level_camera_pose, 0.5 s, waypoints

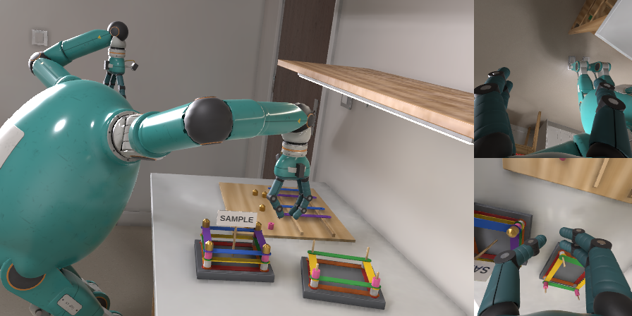R 173 429 1187, 3 100 0, 92 -3 38, 20, tips 0 -19 145, 12 18 146, -12 18 147. L -410 301 1837, 0 100 -1, 57 -1 -82, 126, tips 0 75 145, 12 -74 147, -12 -74 147. Base. Camera 537, 3 25 97, 99 -11 0
R543607547503600500592497538020t500500500i500500500m500500500 L398575709500600499557499418126t500500500i500500500m500500500 B500500500

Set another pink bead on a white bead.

R521618589500600500593500538020i500499500
